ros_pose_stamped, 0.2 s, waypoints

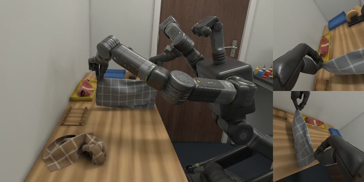R 443 27 960, 11 -9 -99, 76 -64 14, 0, tips 19 41 123, 18 54 126, 6 46 122, -10 43 56, -22 42 51. L 696 49 958, 10 -25 -96, -36 90 -27, 0, tips 14 -40 123, 23 -52 126, 6 -52 124, -10 -43 56, -22 -42 51. Base. Camera 627 1052 1231, -10 -94 -32, -99 9 6
right_pose: {position: {x: 0.4433, y: 0.0273, z: 0.9597}, orientation: {x: 0.904, y: 0.421, z: 0.028, w: 0.065}}
right_gripper: {position: 0.0000}
right_thumb: {thumb_x: 0.0189, thumb_y: 0.0412, thumb_z: 0.1230}
right_index: {index_x: 0.0176, index_y: 0.0542, index_z: 0.1256}
right_middle: {middle_x: 0.0064, middle_y: 0.0462, middle_z: 0.1219}
right_ring: {ring_x: -0.0102, ring_y: 0.0431, ring_z: 0.0558}
right_little: {little_x: -0.0220, little_y: 0.0418, little_z: 0.0509}
left_pose: {position: {x: 0.6958, y: 0.0487, z: 0.9584}, orientation: {x: -0.187, y: 0.973, z: -0.132, w: 0.024}}
left_gripper: {position: 0.0000}
left_thumb: {thumb_x: 0.0137, thumb_y: -0.0401, thumb_z: 0.1234}
left_index: {index_x: 0.0227, index_y: -0.0520, index_z: 0.1257}
left_middle: {middle_x: 0.0062, middle_y: -0.0522, middle_z: 0.1244}
left_ring: {ring_x: -0.0100, ring_y: -0.0431, ring_z: 0.0556}
left_little: {little_x: -0.0218, little_y: -0.0416, little_z: 0.0510}
base: {forward: 0.0000, left: 0.0000, turn_left: 0.000}

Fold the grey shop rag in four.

right_pose: {position: {x: 0.4433, y: 0.0162, z: 0.9447}, orientation: {x: 0.906, y: 0.417, z: 0.029, w: 0.062}}
right_thumb: {thumb_x: 0.0190, thumb_y: 0.0678, thumb_z: 0.1097}
right_index: {index_x: 0.0194, index_y: 0.0371, index_z: 0.1178}
right_middle: {middle_x: 0.0046, middle_y: 0.0388, middle_z: 0.1174}
right_ring: {ring_x: -0.0107, ring_y: 0.0426, ring_z: 0.0563}
right_little: {little_x: -0.0216, little_y: 0.0416, little_z: 0.0512}
left_pose: {position: {x: 0.6961, y: 0.0366, z: 0.9442}, orientation: {x: -0.186, y: 0.974, z: -0.129, w: 0.023}}
left_thumb: {thumb_x: 0.0172, thumb_y: -0.0603, thumb_z: 0.1150}
left_index: {index_x: 0.0206, index_y: -0.0407, index_z: 0.1210}
left_middle: {middle_x: 0.0058, middle_y: -0.0436, middle_z: 0.1200}
left_ring: {ring_x: -0.0105, ring_y: -0.0426, ring_z: 0.0558}
left_little: {little_x: -0.0214, little_y: -0.0416, little_z: 0.0510}
